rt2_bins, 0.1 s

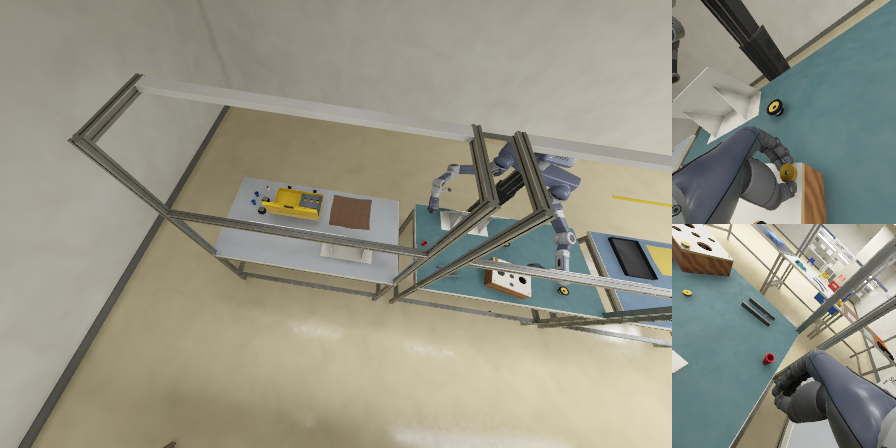R 590 -402 1062, 0 0 -100, 77 64 0, 0, tips 15 43 124, 24 50 125, 6 51 125, -10 41 60, -21 41 55. L 440 469 936, 0 0 -100, 67 74 0, 19, tips 14 -28 125, 24 -63 126, 6 -62 126, -10 -43 56, -22 -42 51. Base. Camera 1861 -452 2566, -39 -26 -88, -65 76 6

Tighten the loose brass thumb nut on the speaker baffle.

0 128 128 128 128 128 128 255 128 128 128 128 128 128 128 128 128 128 128 128 128 128 128 127 128 128 128 128 169 194 128 129 128 128 127 128 128 127 128 128 128 128 128 128 128 128 128 128
